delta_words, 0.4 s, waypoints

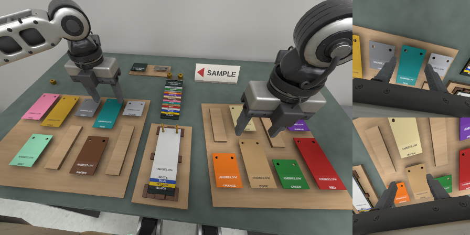R 181 290 192, -1 100 0, 100 1 -6, 66. L -204 323 330, 0 100 0, 100 0 -10, 63. Base. Head 6 52. Camera 375, 0 78 62, 100 0 0

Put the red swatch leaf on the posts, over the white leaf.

R right 148 down 25 near 12 ccw 2 L right 0 B500500500
